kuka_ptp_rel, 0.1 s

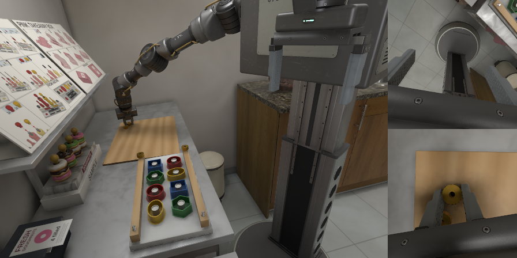R joints 54 59 -111 26 -43 7 1, 329 -858 26, -11 -44 -89, -97 25 0, 28. L joints 139 17 -115 143 -48 22 -146, 321 138 396, 0 0 -100, 0 -100 0, 110. Torso joints 894. Base. Camera 681 302 506, -52 -73 -44, -79 61 -8

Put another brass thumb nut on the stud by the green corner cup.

R: PTP_REL {A1 0.13, A2 0.16, A3 0.07, A4 0.39, A5 -0.08, A6 -0.27, A7 0.02}
R: GRIP(22.5)
